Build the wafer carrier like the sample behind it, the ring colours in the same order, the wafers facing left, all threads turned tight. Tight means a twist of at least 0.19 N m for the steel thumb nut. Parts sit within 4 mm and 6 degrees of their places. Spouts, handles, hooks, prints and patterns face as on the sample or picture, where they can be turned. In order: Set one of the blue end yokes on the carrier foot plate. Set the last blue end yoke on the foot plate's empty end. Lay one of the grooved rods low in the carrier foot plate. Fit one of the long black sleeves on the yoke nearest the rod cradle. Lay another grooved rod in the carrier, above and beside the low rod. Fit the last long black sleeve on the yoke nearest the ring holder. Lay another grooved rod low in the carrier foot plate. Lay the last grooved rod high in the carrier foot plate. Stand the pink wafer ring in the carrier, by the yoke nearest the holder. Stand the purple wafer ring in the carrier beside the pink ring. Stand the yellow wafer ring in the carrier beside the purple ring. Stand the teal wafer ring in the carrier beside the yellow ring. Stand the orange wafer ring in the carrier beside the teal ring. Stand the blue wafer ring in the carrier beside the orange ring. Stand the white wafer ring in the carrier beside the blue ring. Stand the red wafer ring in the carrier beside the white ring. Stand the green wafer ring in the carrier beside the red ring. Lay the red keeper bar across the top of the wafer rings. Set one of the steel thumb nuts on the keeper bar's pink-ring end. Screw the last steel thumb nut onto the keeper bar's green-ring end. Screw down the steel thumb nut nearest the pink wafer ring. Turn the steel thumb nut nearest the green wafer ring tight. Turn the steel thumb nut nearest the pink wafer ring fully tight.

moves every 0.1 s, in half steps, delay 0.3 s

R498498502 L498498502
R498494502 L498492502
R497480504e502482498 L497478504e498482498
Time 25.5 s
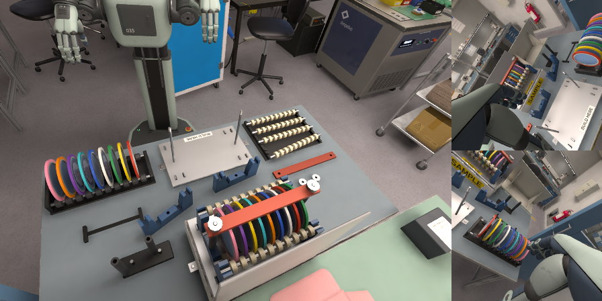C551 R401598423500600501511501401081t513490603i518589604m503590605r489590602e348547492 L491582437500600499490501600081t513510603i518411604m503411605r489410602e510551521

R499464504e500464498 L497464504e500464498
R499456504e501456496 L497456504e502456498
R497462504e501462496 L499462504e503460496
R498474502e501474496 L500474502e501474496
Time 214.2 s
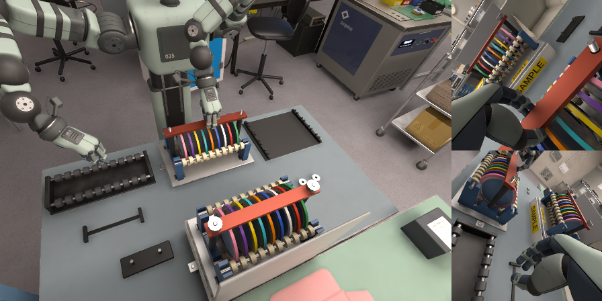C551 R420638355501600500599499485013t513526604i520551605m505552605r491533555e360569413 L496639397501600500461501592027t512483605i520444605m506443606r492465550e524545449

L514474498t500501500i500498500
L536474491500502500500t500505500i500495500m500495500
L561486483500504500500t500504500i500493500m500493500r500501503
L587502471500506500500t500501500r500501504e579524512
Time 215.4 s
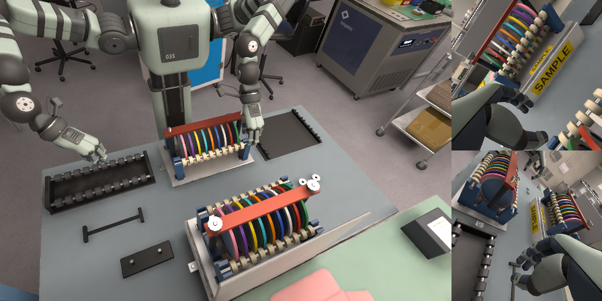C551 R420638355501600500599499485013t513526604i520551605m505552605r491533555e360569413 L535644384500600500469500595039t513487605i520435606m506435606r492466555e556558457

L606554468500508500500
L604554470500508500500
L604554470498506500500
L595554472498506500500
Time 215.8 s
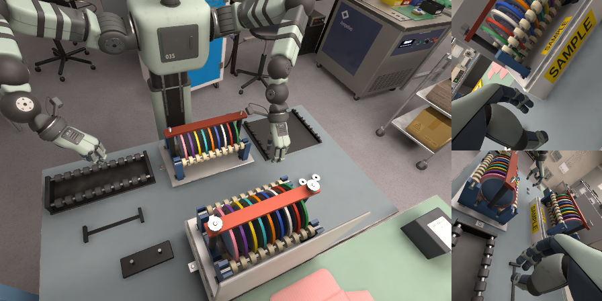C551 R420638355501600500599499485013t513526604i520551605m505552605r491533555e360569413 L560657375500600500474500597039t513487605i520435606m506435606r492466555e565569457

L585554477498506500500
L561546483
L538534492500502500500
L515518496
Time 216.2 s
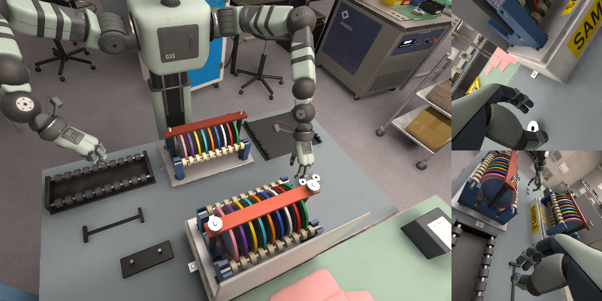C551 R420638355501600500599499485013t513526604i520551605m505552605r491533555e360569413 L579667370500600500478500598039t513487605i520435606m506435606r492466555e567583453

hold
L498498502498500500500
hold
hold
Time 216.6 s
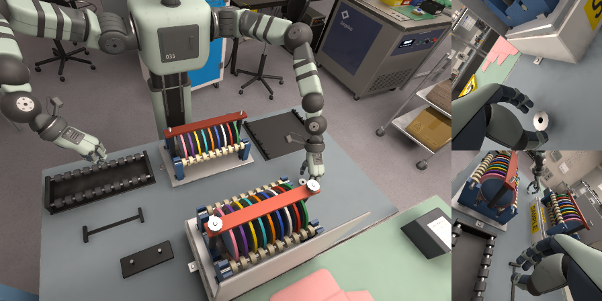C551 R421638355501600500599499485013t513526604i520551605m505552605r491533555e360569413 L586674367500600500480500598039t513487605i520435606m506435606r492466555e567588451

Lt500502500i499496500m499504498
Lt500510501i497488501m499517489
Lt500518500i495481500m499524476
Lt500520498i495481498m500523465
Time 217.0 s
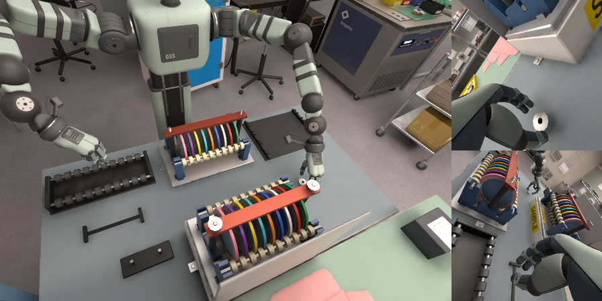C551 R420638355501600500599499485013t513526604i520551605m505552605r491533555e360569413 L586674367500600499480501598040t512487605i520434606m505436605r492466555e567588451

Lt500514498i495489497m501511470
Li497495498m501502485
Li499498499m500501494
Lm500501497
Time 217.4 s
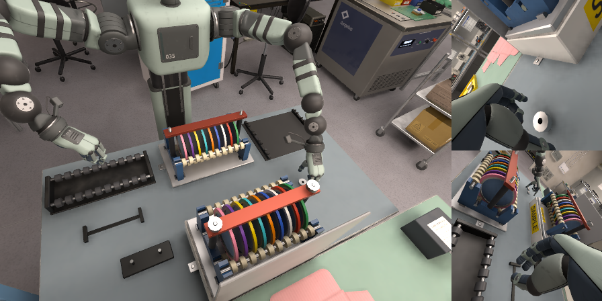C551 R420638355501600500599499485013t513526604i520551605m505552605r491533555e360569413 L586674367500600499480501598057t512507604i514413605m505463570r492466555e567588451

Lt500495501i500506501
Lt500492501i500510502
Lt500489501i500511501
Lt500489500i500511500
